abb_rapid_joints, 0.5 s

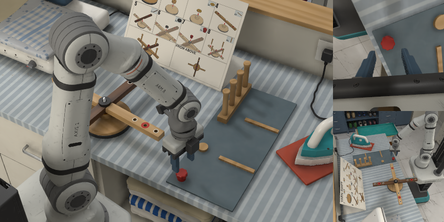R joints 22 7 139 1 34 -106, 361 -118 85, 1 1 -100, 99 -12 1, 49. Torso joints 510. Camera -427 -718 1261, 55 45 -70, 62 -78 -2
MoveAbsJ [21.9,6.5,139.4,1.1,33.8,-105.6], vmax, fine, tool0;
g_MoveTo 48.8;
Set_torso [510.3];

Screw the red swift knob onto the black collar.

MoveAbsJ [21.2,8.4,140.1,0.6,31.1,-104.5], vmax, fine, tool0;
